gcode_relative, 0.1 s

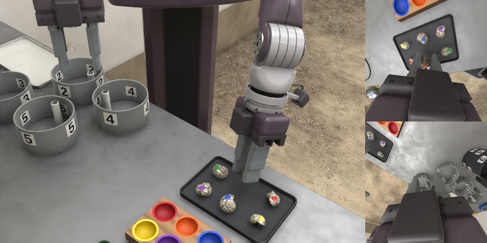R 504 -258 238, 4 -1 -100, 1 -100 1, 40. L 611 6 57, 23 -20 -95, -96 -23 -18, 26. Camera 1082 -180 571, -76 12 -63, 15 99 0

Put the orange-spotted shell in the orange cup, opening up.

T1 G91 G1 X0.8 Y6.4 Z4.1 A-0.1 B-0.4 C0.5 S40.1
T2 G91 G1 X-0.5 Y-1.4 Z9.2 A1.0 B-3.6 C-0.6 S21.1
